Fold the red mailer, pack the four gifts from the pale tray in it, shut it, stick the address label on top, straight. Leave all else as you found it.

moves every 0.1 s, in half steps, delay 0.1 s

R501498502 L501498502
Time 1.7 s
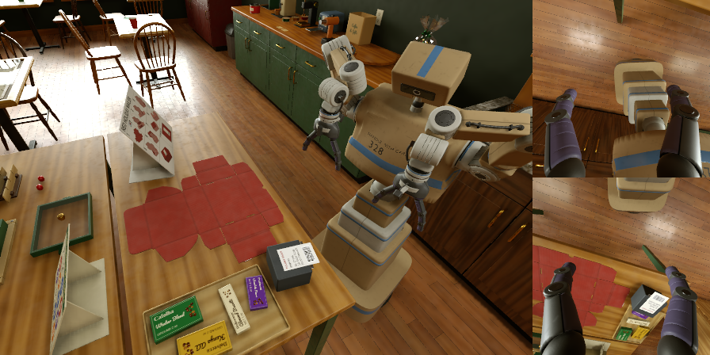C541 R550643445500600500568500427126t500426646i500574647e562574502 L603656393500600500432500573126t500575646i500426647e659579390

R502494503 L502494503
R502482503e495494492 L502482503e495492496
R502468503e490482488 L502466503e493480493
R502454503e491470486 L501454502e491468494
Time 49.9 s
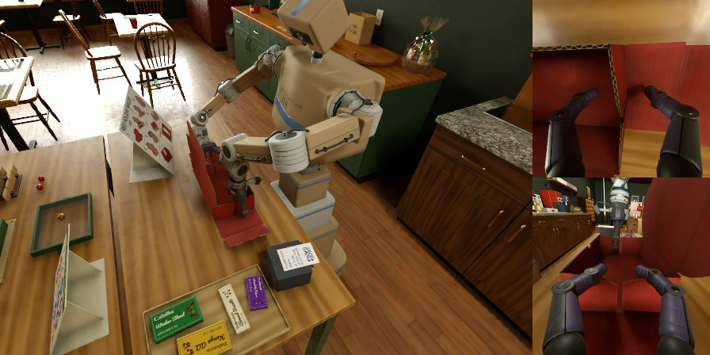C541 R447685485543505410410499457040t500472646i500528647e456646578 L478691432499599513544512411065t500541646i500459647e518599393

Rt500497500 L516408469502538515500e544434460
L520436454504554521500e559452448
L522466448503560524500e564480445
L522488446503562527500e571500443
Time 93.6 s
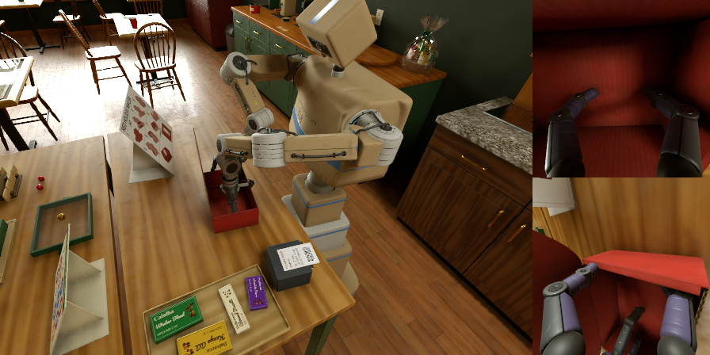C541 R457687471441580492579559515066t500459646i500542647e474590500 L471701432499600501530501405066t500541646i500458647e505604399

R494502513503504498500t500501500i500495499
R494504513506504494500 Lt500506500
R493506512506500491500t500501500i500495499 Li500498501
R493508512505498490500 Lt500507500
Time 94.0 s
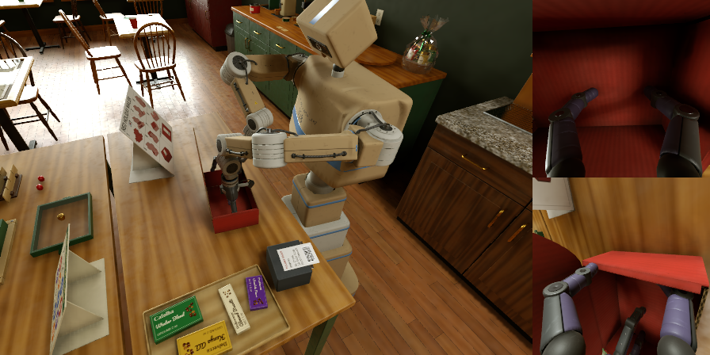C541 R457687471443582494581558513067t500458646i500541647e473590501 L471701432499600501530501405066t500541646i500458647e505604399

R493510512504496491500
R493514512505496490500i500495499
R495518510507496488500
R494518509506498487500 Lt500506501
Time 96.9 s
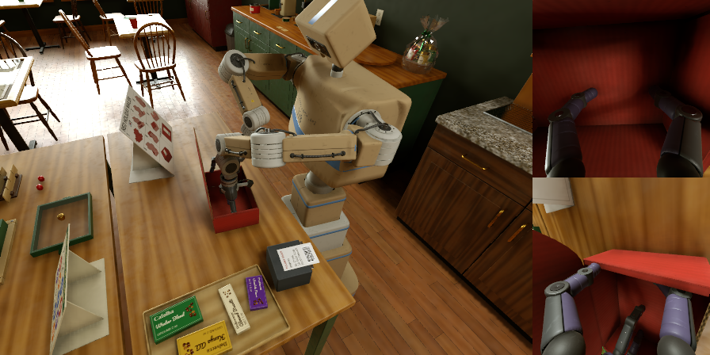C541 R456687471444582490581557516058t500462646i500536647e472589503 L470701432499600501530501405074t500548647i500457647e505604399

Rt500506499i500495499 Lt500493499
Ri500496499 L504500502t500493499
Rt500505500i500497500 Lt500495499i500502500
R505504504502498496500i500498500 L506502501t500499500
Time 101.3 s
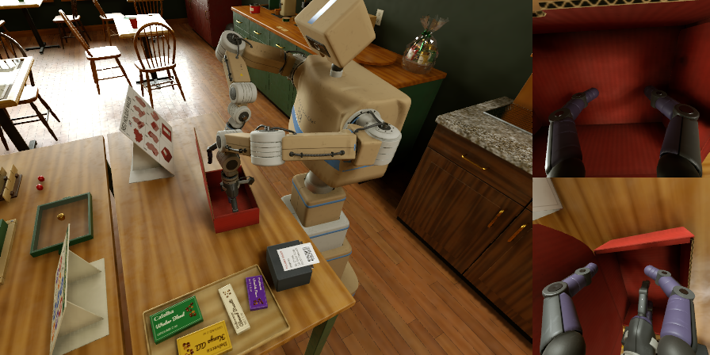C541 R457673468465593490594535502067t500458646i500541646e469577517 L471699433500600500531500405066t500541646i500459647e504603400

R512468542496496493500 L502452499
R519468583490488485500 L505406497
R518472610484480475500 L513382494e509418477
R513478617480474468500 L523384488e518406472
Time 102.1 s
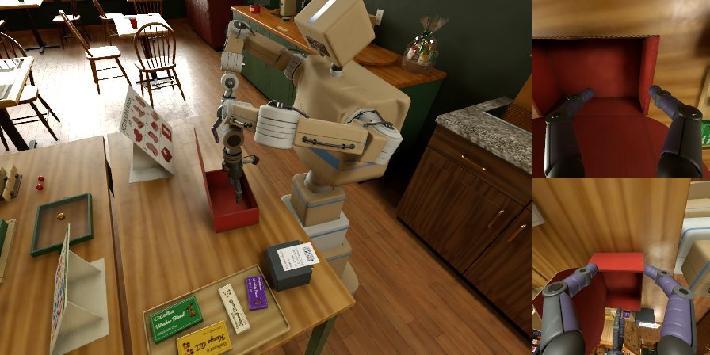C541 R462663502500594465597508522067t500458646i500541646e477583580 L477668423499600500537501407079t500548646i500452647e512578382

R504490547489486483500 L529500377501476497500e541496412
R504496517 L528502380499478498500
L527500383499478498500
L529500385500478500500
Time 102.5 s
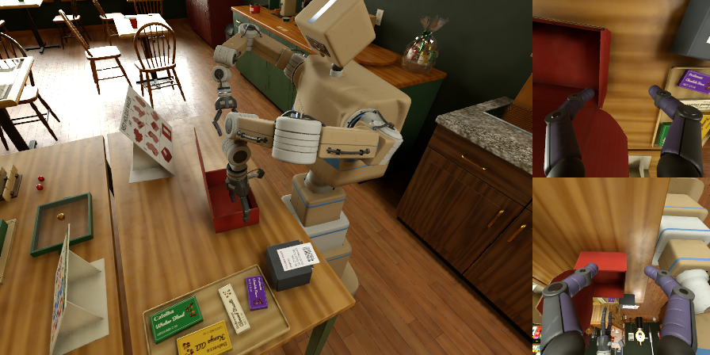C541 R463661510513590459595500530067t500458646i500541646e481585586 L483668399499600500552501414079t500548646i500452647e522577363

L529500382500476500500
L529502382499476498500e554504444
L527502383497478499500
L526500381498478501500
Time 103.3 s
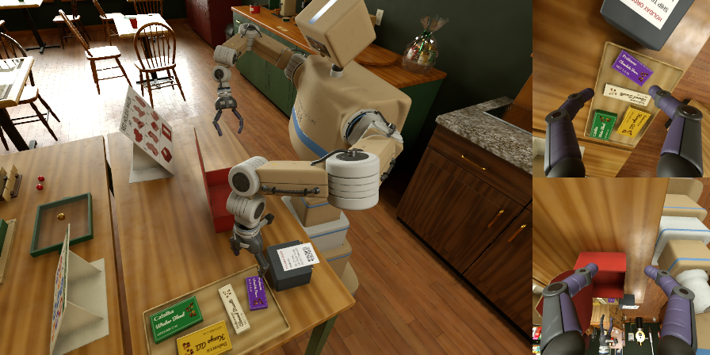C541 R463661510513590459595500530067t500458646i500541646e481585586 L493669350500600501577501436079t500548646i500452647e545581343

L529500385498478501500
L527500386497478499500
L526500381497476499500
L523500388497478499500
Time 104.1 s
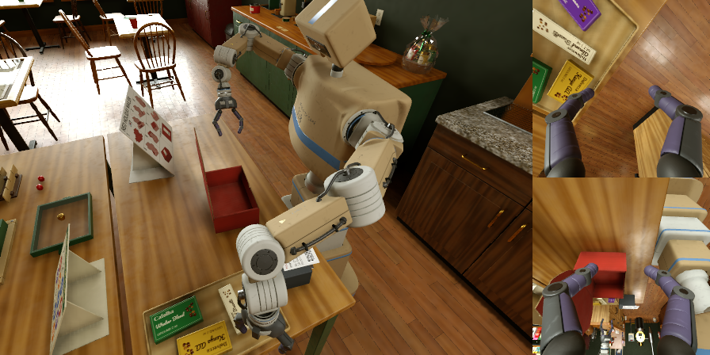C541 R462661510513590459595500530067t500458646i500541646e481585586 L503670305500600501592500461079t500548646i500452647e541589343

L500496500498500501500
L500496504
hold
hold
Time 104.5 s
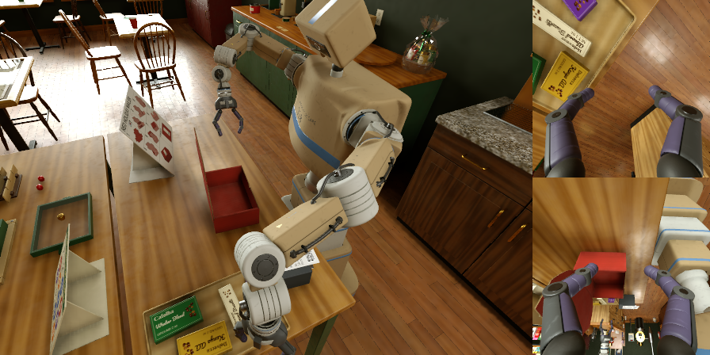C541 R463661510513590459595500530067t500458646i500541646e481585586 L503670304500600500592500462079t500548646i500452647e541589343

hold
L503496505
L504496507
hold
hold
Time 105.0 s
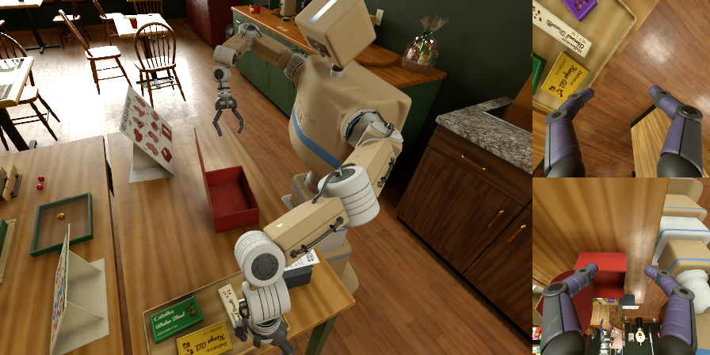C541 R463661510513590459595500530067t500458646i500541646e481585586 L503670305500600500592500462079t500548646i500452647e542588342

hold
B499501498
B496505490
B493511478
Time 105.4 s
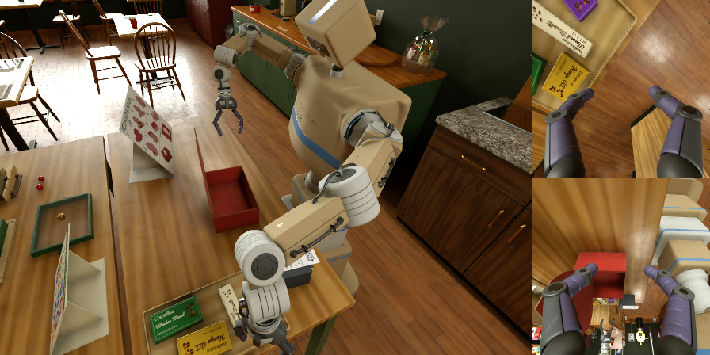C541 R463662511512590459596500529067t500458646i500541646e483585586 L502670305500600500592500461079t500548646i500452647e541589342

B489518465
B485524453
B481530442
B478534434
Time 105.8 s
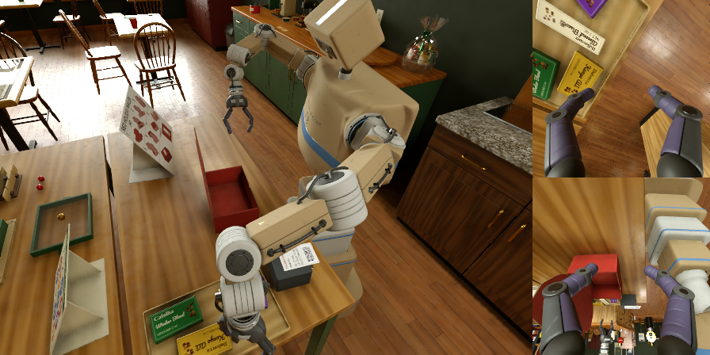C541 R478661516507590458599500516067t500458646i500541646e507585588 L489670307500600500586500449079t500548646i500452647e533588338

B477538428
B476540423
B475542420
B475542420
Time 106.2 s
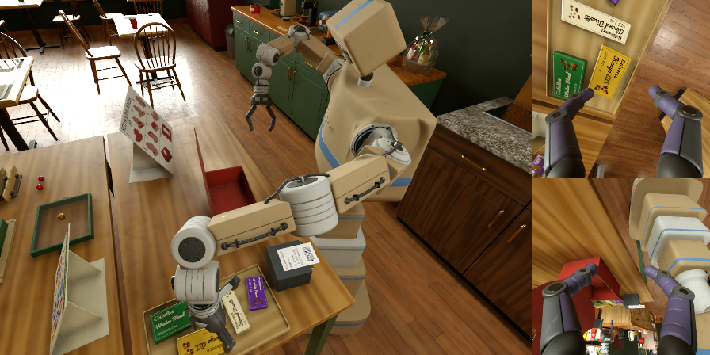C541 R503661520498590457600500495067t500458646i500541646e546585584 L469670313500600500573500432079t500548646i500452647e518589335

B475541421
B477538427
B479534434
B481530443
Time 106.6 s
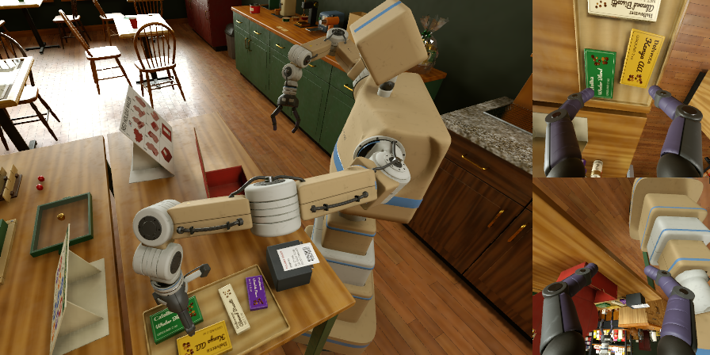C541 R527661518488590459596500474067t500458646i500541646e584585572 L450670324500600500557500418079t500548646i500452647e503589335

B484525451
L504496502 B487519462
B492512476
B496506489
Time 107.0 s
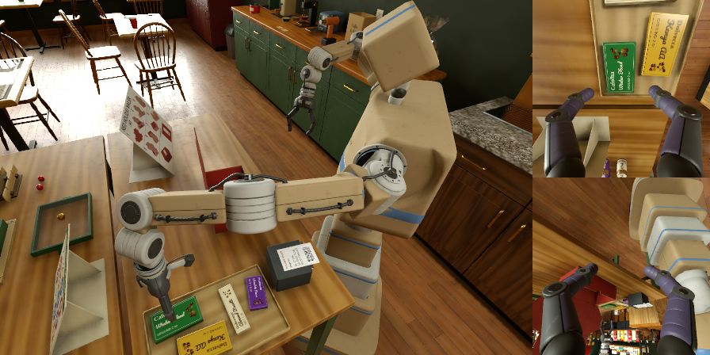C541 R540661516484590461593500463067t500458646i500541646e602585562 L442670331500600500547500412079t500548646i500452647e495589336

hold
hold
hold
hold
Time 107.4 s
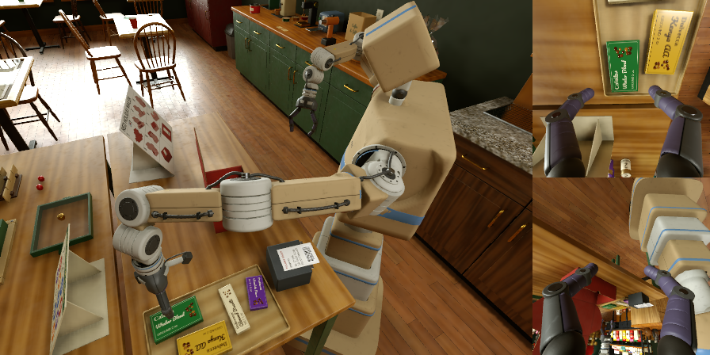C541 R541662516484590460593500463067t500458646i500541646e603585562 L441670331500600500547500412079t500548646i500452647e495589336

L507536500t500504500i500496500
L507574503
L507584500500498500500
L504562500
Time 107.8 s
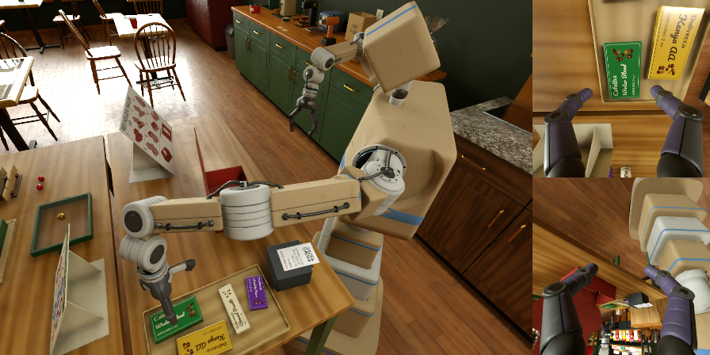C541 R541661516484590460593500463067t500458646i500541646e603585562 L442682331500600500547500412086t500552646i500449647e494595335

L506532501
hold
hold
hold
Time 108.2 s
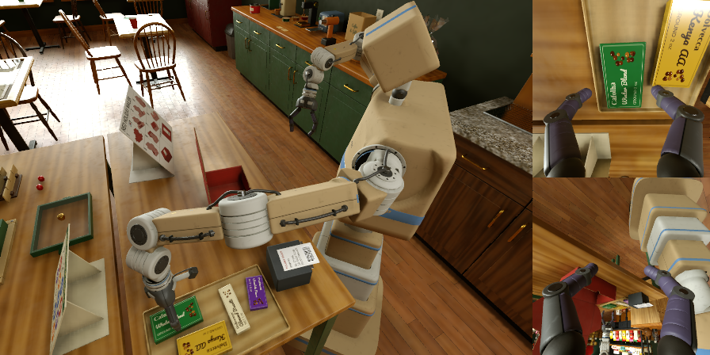C541 R541661516484590461593500463067t500458646i500541646e603585562 L442687332500600500548500412086t500552646i500449647e494598335

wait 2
L502496499
hold
L503496501
hold
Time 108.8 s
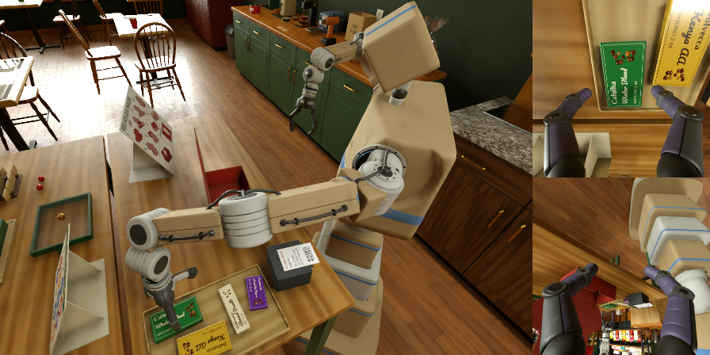C541 R541661516484590460593500463067t500458646i500541646e603585562 L442687331500600500548500412086t500552646i500449647e494598335

hold
L506520501501500502500e498526504
L506542501
L504546500501500502500
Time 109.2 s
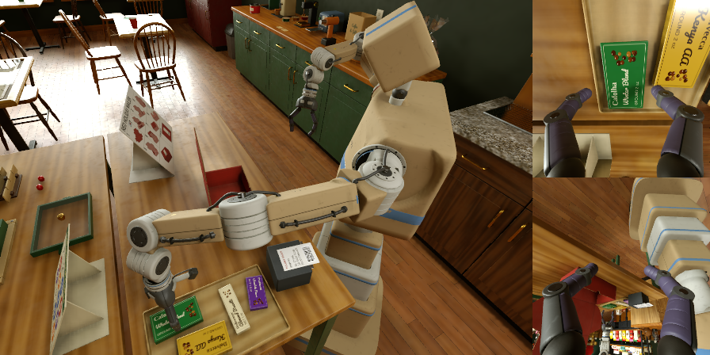C541 R541661516484590460593500463067t500458646i500541646e603585562 L442691332500600501548501412086t500552646i500449647e494602335

L503530501
L506520501
L504516500
L508508490
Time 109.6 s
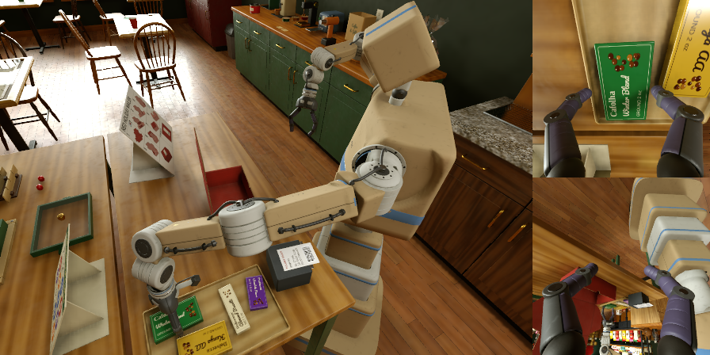C541 R541661516484590461593500463067t500458646i500541646e603585562 L442697332499600501548501412086t500552646i500449647e494606336

L513500483
L517496478
L517496478
hold
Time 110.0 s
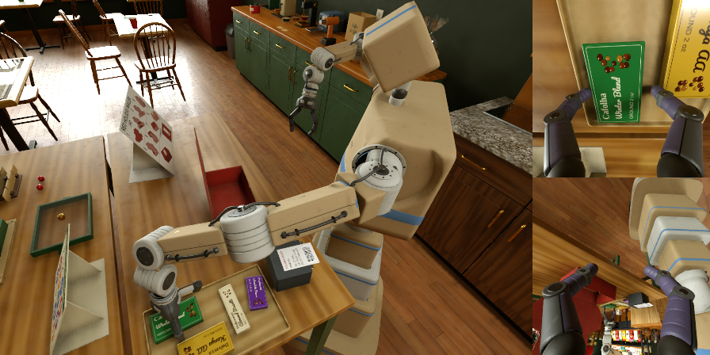C541 R541661516484590460593500463067t500458646i500541646e603585562 L444697328499600501548501412087t500552646i500448647e496605332

hold
L502496506
L499498510
L499506510499500498500
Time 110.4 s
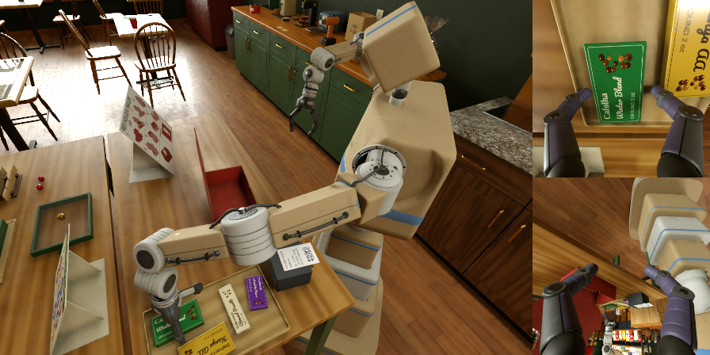C541 R541661516484590460593500463067t500458646i500541646e603585562 L444697328499600501548501412087t500552646i500448647e496605332

L500512504497500499500
L503510501497500499500
hold
hold
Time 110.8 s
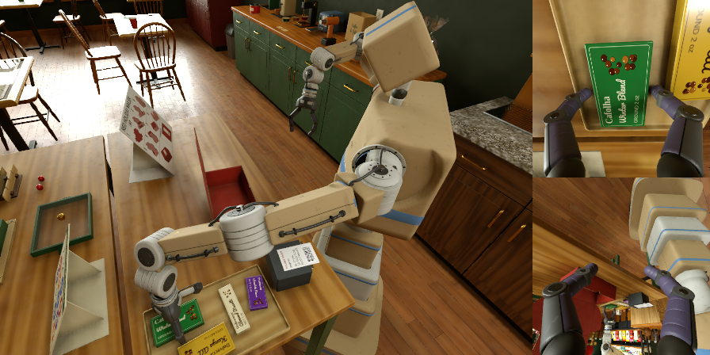C541 R541661516484590461593500463067t500458646i500541646e603585562 L444700328500600500548500412087t500552646i500448647e495607335

L504496502
hold
hold
Lt500493500i500505500
hold
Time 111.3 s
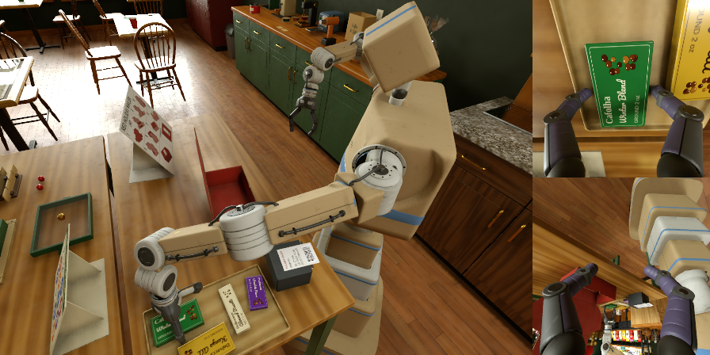C541 R541661516484590460593500463067t500458646i500541646e603585562 L444700328500600500548500412085t500550646i500449647e495607335

Li500505500
Lt500499500i500505500
Li500505500
Lt500504500i500505500
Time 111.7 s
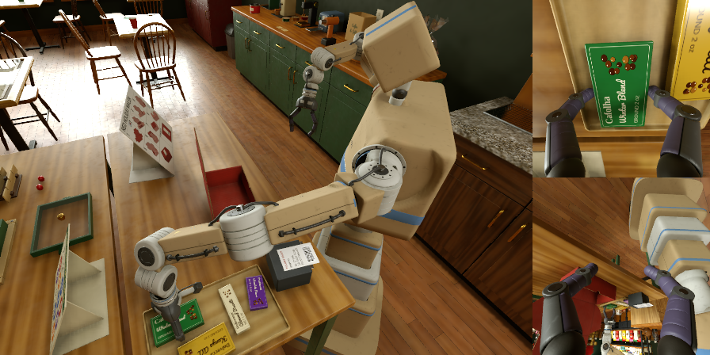C541 R541661516484590460593500463067t500458646i500541646e603585562 L444700328500600500548500412074t500546646i500455647e495607335

Lt500502500i500501500
Lt500496500i500508500
Lt500488499i500516498
Lt500485499i500521497
Li500520497
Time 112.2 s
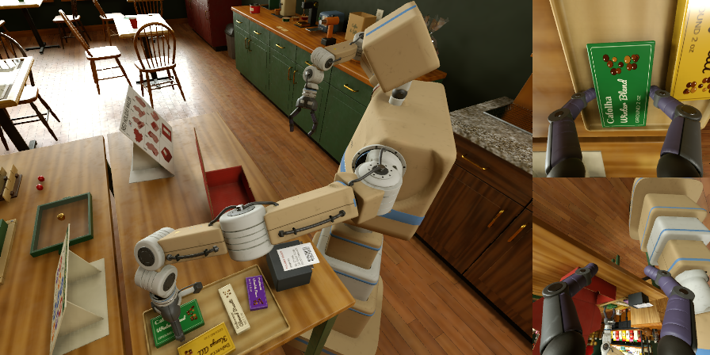C541 R541661516484590461593500463067t500458646i500541646e603585562 L444700328500600500548500412069t500545646i500459646e495607335

Lt500484498i500522496
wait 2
L504488500
L506474501
L509436506500506500500
L516406518500514500500
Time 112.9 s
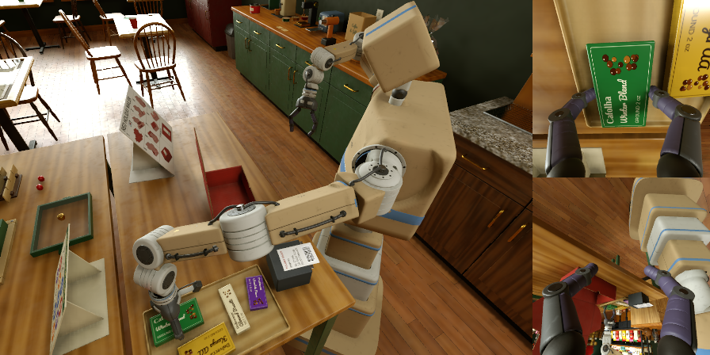C541 R541661516484590461593500463067t500458646i500541646e603585562 L444695329500600500546500411069t500545646i500459646e495603332

L535414547500534500500
L556446573499556498500
L566472589499568498500
L564482590501570497500
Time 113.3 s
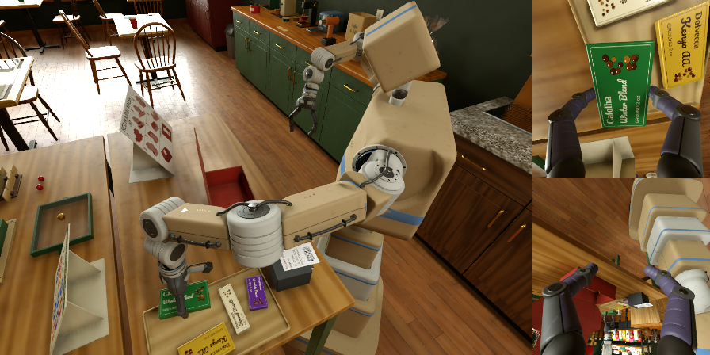C541 R541661516484590460593500463067t500458646i500541646e603585562 L453682342499600499514499401069t500545646i500459646e500594324

L564484590501570497500e501482502
L564484590502570499500e496480512
L565484591502570499500
L565484591501570497500
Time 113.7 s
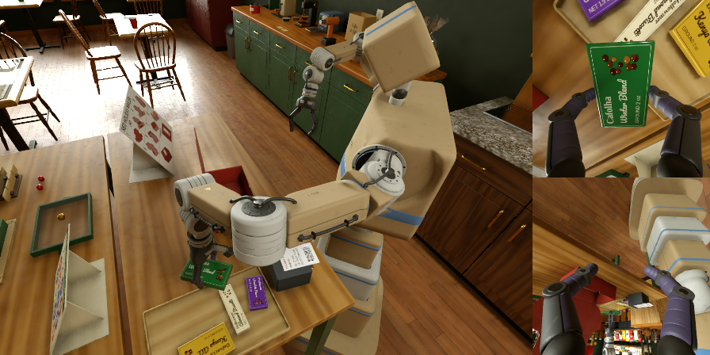C541 R541661516484590460593500463067t500458646i500541646e603585562 L465680360499600499465499406069t500545646i500459646e500591324

L564484590501568497500
L565484591499570498500
L564486590500570500500
L561486592501568497500e479470571
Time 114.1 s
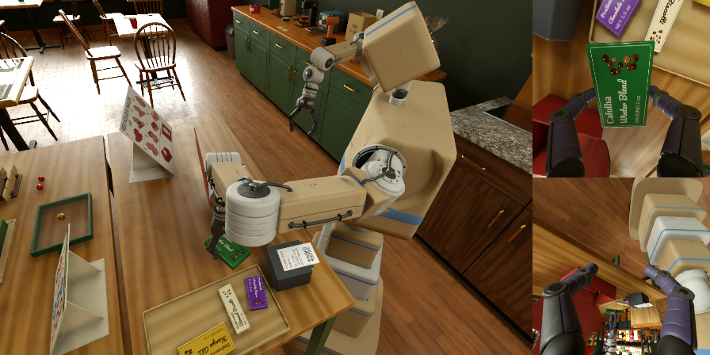C541 R541661516484590460593500463067t500458646i500541646e603585562 L478677379498600499425498434069t500545646i500459646e496588333

L551486603501564497500e479462589
L531488613502554499500e480470607
L504494618502534499500
L478498618502516499500
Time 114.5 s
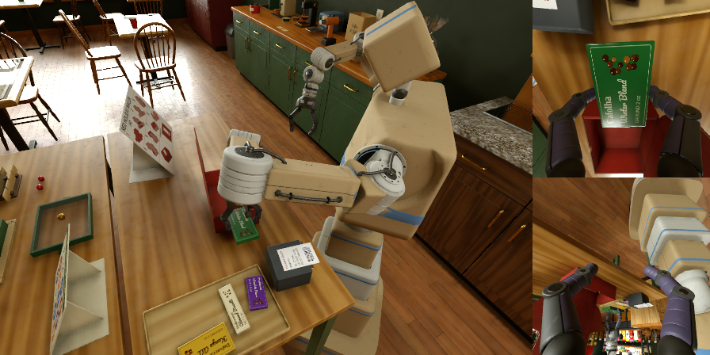C541 R541661516484590461593500463067t500458646i500541646e603585562 L484675401499600499406499467069t500545646i500459646e492582354

L461500615
L457502615
L456502613
L457500611
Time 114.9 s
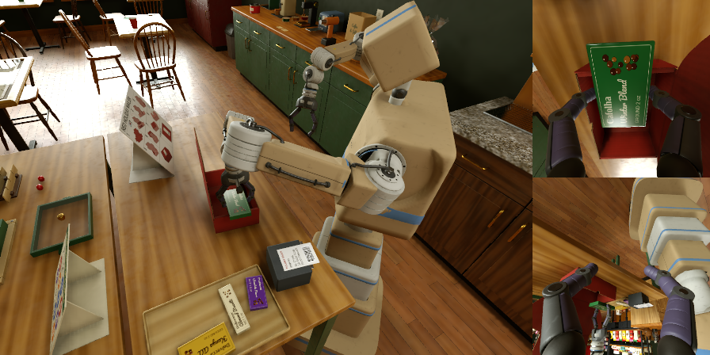C541 R541662516484590461593500463067t500458646i500541646e603585562 L475676426500600499405500469069t500545646i500459646e493585379

L464500592
L474500567
L484498531
hold
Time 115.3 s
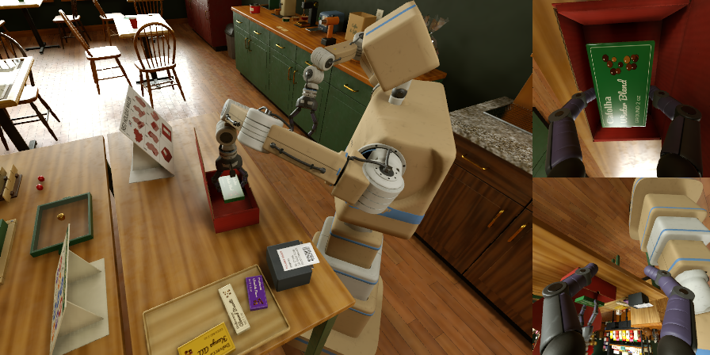C541 R541662516484590460593500463067t500458646i500541646e603585562 L470677441500600499405500469069t500545646i500459646e500589398

L500496496
hold
hold
hold
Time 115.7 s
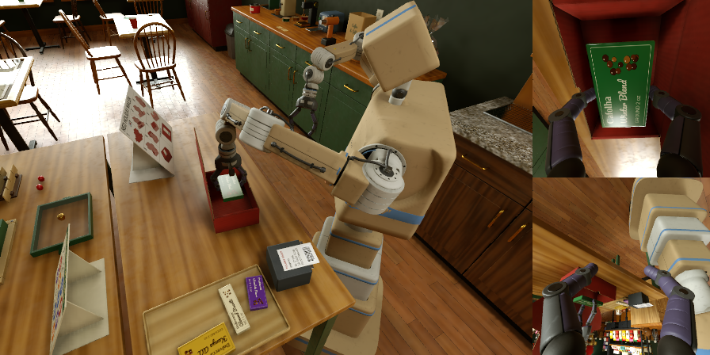C541 R541661516484590460593500463067t500458646i500541646e603585562 L469676441499600500405499468069t500545646i500459646e500589398

L501498494
L502498492
hold
hold
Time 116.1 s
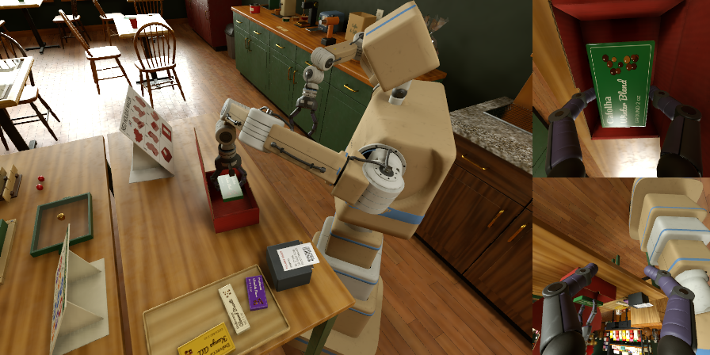C541 R541662516484590460593500463067t500458646i500541646e603585562 L469677440499600500405499468069t500545646i500459646e500589397

hold
L501524494
L501552494
L501566494
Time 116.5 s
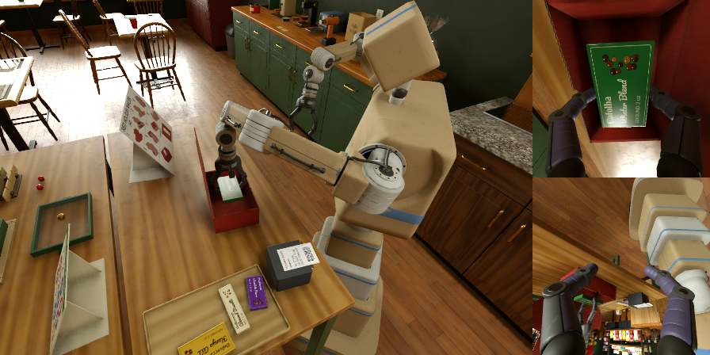C541 R541662516484590460593500463067t500458646i500541646e603585562 L469682440499600500405499468069t500545646i500459646e500593397

L502564496
L502564496
L504560495
L504544495
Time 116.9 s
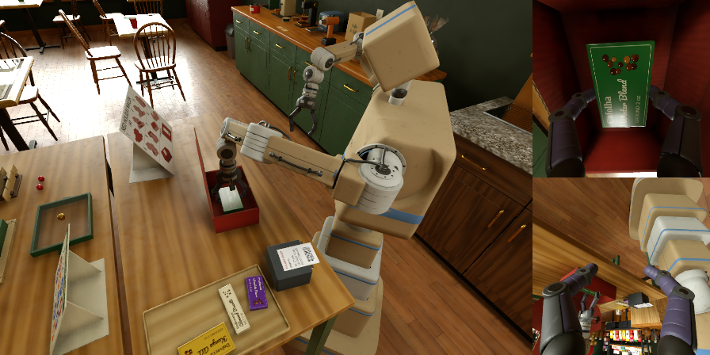C541 R541662516484590460593500463067t500458646i500541646e603585562 L469696440500600500405499468069t500545646i500459646e500602400

L502528496
L502514496
L502508496
hold
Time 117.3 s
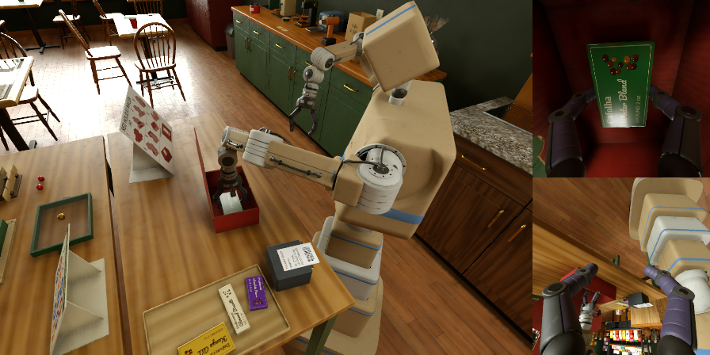C541 R541661516484590460593500463067t500458646i500541646e603585562 L469700440499600500405499468069t500545646i500459646e501606400

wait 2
L502500496t500489499i500517498
Lt500496500i500506500
Lt500501500i500499500
Lt500503500i500497500
Lt500505500i500495500
Lt500509500i500489500
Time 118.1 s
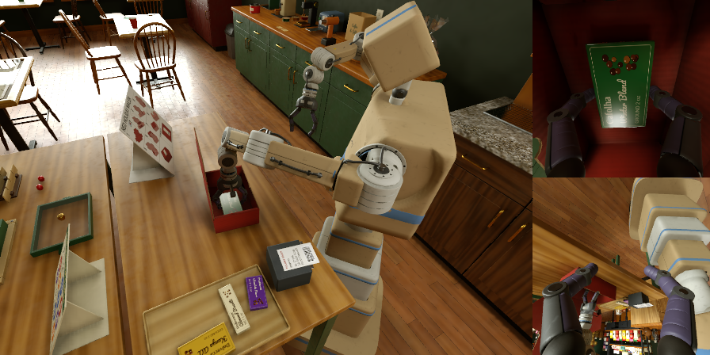C541 R541662516484590460593500463067t500458646i500541646e603585562 L469701440499600500405499468074t500547646i500457646e501606401

Lt500505500i500488500
Li500488500
Lt500499500i500492500
hold
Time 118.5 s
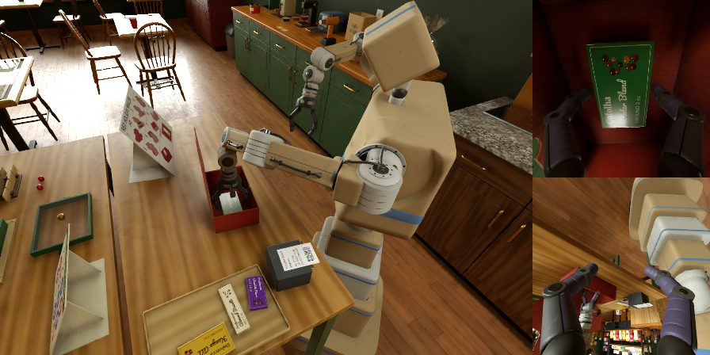C541 R541662516484590460593500463067t500458646i500541646e603585562 L469701440499600500405499468091t500553646i500446646e501606401

L503490498
L503446498i500499500
L503400493i500502500
L507376481i500504500
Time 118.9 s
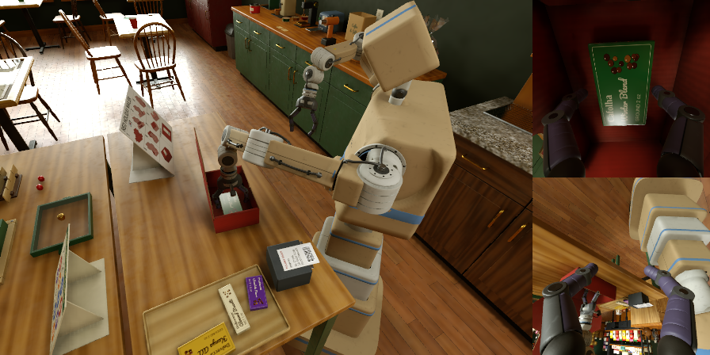C541 R541662516484590460593500463067t500458646i500541646e603585562 L469694440499600500405499468093t500553646i500443647e499599398

L515384464499500498500i500504500
L528414432i500503500
L538452400e471452391
L545476381
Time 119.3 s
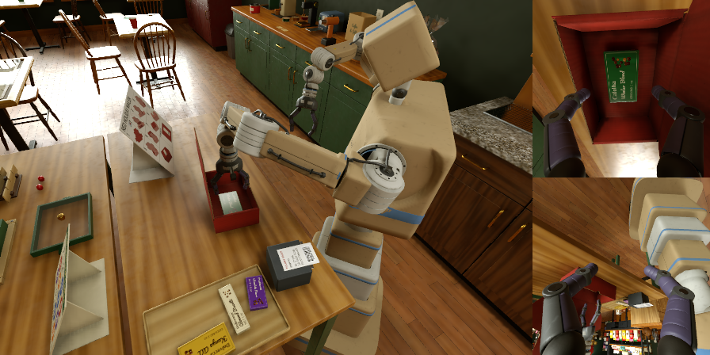C541 R541662516484590460593500463067t500458646i500541646e603585562 L473674431498600500405499468089t500553646i500447646e494585381

L548488377
L549492376e495484380
L545494374499496498500e508478386
L535498373499484498500e516486388
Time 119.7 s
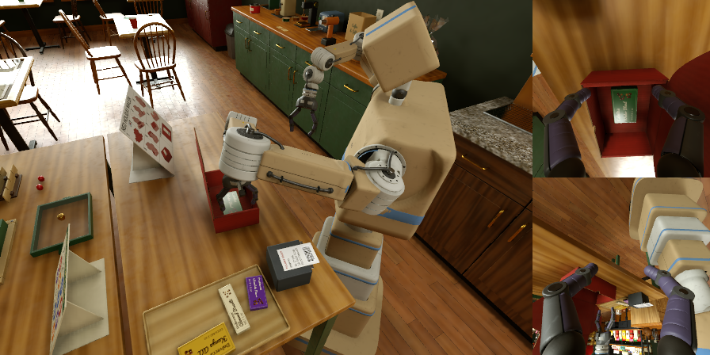C541 R541661516484590460593500463067t500458646i500541646e603585562 L482672407498600500405499468089t500553646i500447646e493580355

L520504371498468497500e520504390
L500512374496450498500e523518398
L484516382497438499500e527520412
L476518387497432499500e529526420
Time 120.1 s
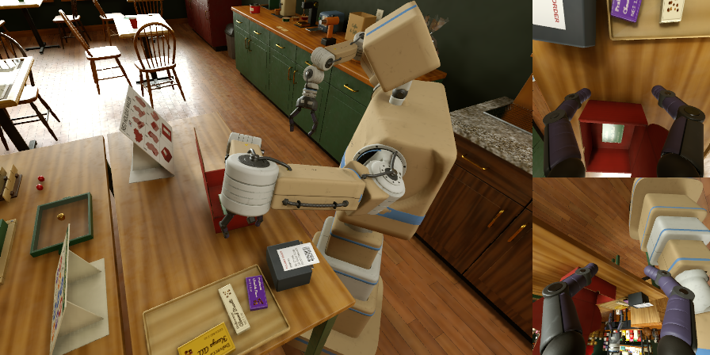C541 R541661516484590460593500463067t500458646i500541646e603585562 L484674382499600499417499445088t500553646i500447646e498583333

L474518388496430500500e531528426
L473518391496432500500e531526437
L473518391496430500500
L472516392497430502500
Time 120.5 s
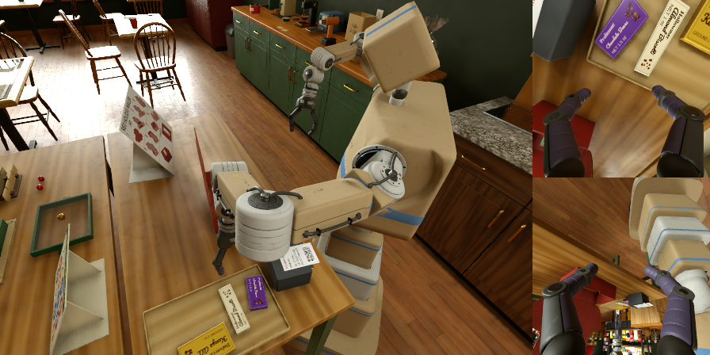C541 R541661516484590460593500463067t500458646i500541646e603585562 L478678359500600497454498411088t500553646i500448646e505588318

L473518391497430502500
L473518391497430502500
L473518391496430500500
L471516391494430502500
